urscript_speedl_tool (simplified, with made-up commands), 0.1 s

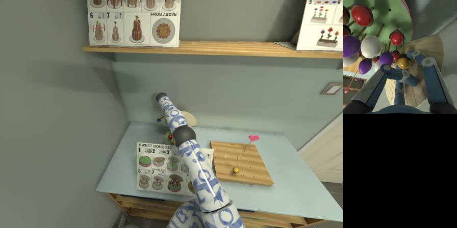R 25 640 669, 32 94 15, -1 -15 99, 36, tips 0 28 103, 24 13 151, -20 10 149. Base. Camera 1628, 0 64 77, 100 0 0

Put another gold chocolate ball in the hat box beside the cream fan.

speedl(in_tool([0.010, -0.004, 0.027, 0.00, 0.00, 0.00]), a=5)
rq_move(218)
set_thumb([0.000, 0.000, 0.000])
set_index([0.000, 0.000, 0.000])
set_middle([0.000, 0.000, 0.000])
set_base([0.000, 0.000, 0.00])
